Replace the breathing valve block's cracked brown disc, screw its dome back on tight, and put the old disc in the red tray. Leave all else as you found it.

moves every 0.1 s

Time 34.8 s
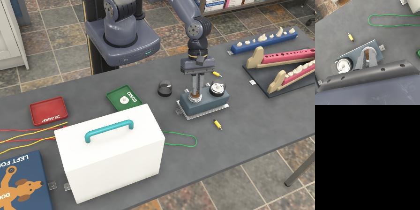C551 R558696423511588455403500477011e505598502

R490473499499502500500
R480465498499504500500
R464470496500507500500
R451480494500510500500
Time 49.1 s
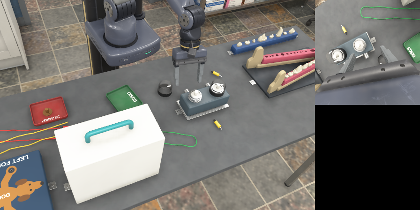C551 R547691432508595470403500475076e498595508

R459517529521496507500
R463521527520496507500
R469523522516498505500
R478521515511499504500
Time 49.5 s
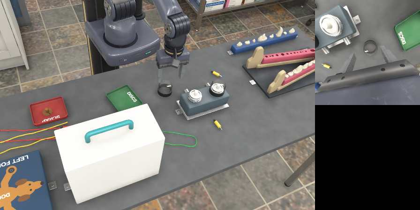C551 R533700443502600496404500470076e495595505

R489516508506499502500
R495510503
R498504501501500501500
hold
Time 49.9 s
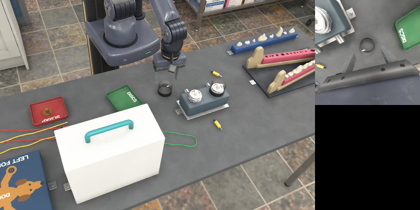C551 R531704444500600500405500470076e496596503

hold
hold
R500504500
R500509500
R500517501
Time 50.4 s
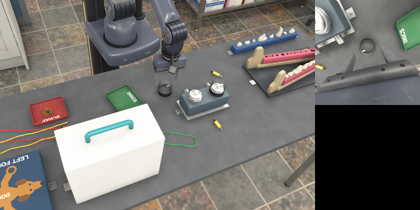C551 R531706444500600500405500470076e497596502

R500523501
R500524500
R499523500
R499517501
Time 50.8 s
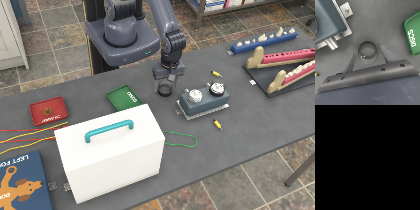C551 R532716444500600500405500470076e500599496

R500510501
hold
R499501500
hold
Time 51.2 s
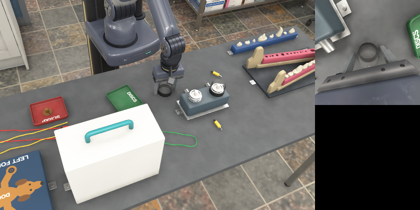C551 R532719444500600500405500470076e501600495

hold
R500499500500500500460
R500499500500500500460
R499500500500500500460
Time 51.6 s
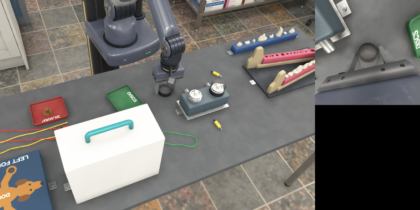C551 R532719444500600500405500470062e501600495

R499500501500500499460
R499500501500500499460
R499500500500500500490
R500500500500500500490
R500500500500500500490
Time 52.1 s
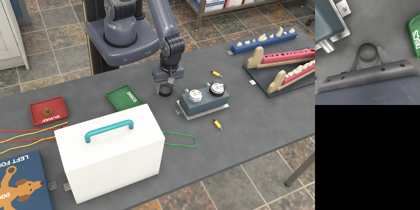C551 R532719444500600500405500470057e501600495

hold
R499499500
R499498500
R499494501
R500487500
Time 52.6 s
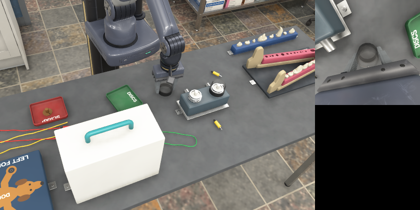C551 R532717444500600500405500470057e501600495

R502475498
R506465496500499500500
R513461491500498500500
R521460486500497500500
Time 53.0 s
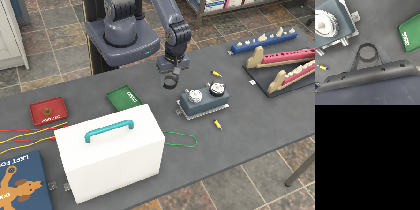C551 R536703441500600500405500468057e498597500

R528464481500497500500
R533469477500497500500
R536477475500496500500
R536484474500496500500
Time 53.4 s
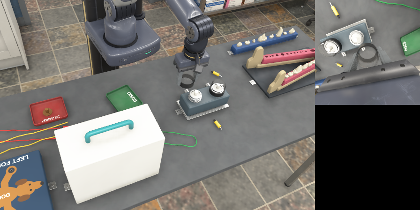C551 R550690431500600500407500462057e504600496

R530501479
R521516485500499499500
R510519493499499499500
R502513498
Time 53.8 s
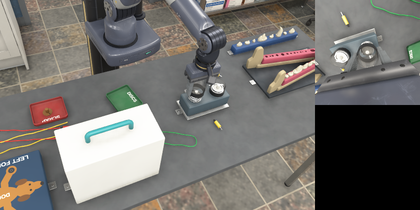C551 R558696425500600500408500461057e511606488

R499507501
R499502501
hold
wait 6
R499502501
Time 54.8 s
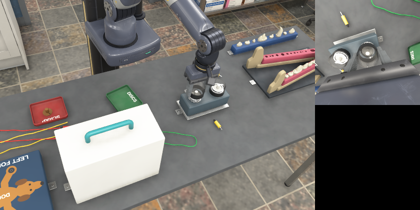C551 R558697425500600500408500461057e511607488

R498505500
R499506500
R499506500
R499506501
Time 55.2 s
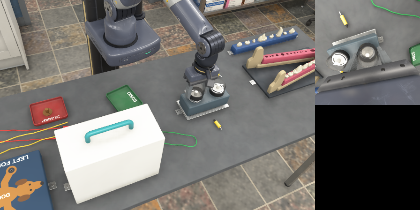C551 R558700425500600500408500461057e511607487

R499506501
R499505500
R499504500
hold
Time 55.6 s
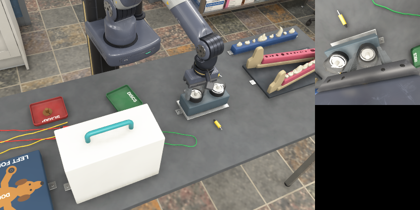C551 R558702425500600500408500461057e512608487

hold
R499501501500508500500
R499500501500519500500
R499500501500535500500
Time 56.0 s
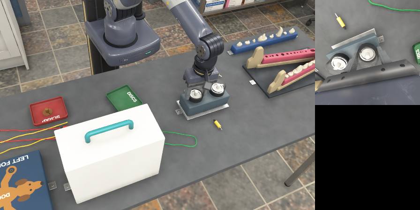C551 R558702425500600500404500473057e512608486

R499500501500549500500
R499500500499555500500
R499500500499556500500
R499500500499557500500
